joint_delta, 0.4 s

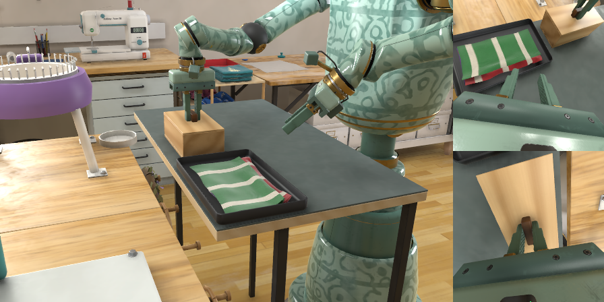R joints 60 3 -47 60 84 -126 -7, 554 -72 85, 1 0 -100, 100 0 1, 15. L joints 87 68 -117 135 32 -47 -103, 408 192 123, 58 -40 -71, -57 -82 -1, 39. Torso joints 413. Base. Camera 884 1049 427, -33 -87 -35, -94 35 1

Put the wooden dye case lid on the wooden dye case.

R497501499502494508495525 L500500500499500500500500 B500500500
